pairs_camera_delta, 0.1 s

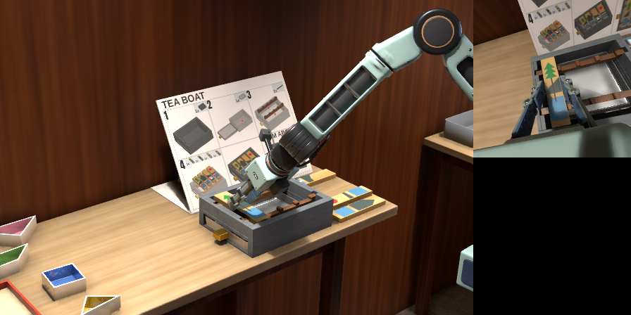R 15 99 1866, -42 47 78, 78 -25 57, 39. Base. Camera 943, 1 -91 -40

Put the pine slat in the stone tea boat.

position x=+0 y=+5 z=+2 grip=-9 | base forward=+0 left=+0 turn_left=+0.0
